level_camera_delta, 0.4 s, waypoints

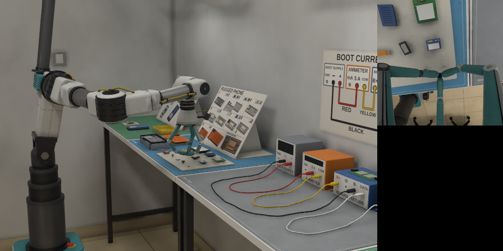R -5 488 1807, 0 100 0, -26 0 -96, 8, tips 0 -11 167, 9 5 167, -9 5 166. Base. Camera 518, 0 19 98, 100 0 0

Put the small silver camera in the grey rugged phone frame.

R454491634504496492492t500501499i497499499m502499499 B500500500
